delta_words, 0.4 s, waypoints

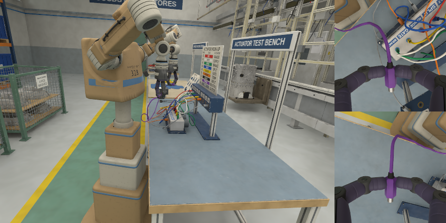R -24 229 875, 0 100 0, -36 0 93, 9, tips 0 -12 127, 0 13 131. L 43 228 1237, 0 100 1, 55 -1 83, 9, tips 0 13 129, 0 -13 130. Base. Camera 550, 2 32 95, 100 -5 0

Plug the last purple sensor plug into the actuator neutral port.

R right 0 close 9t500513491i500478487 L right 121 down 45 near 35 ccw 23 close 9t500486490i500521488 B500500500
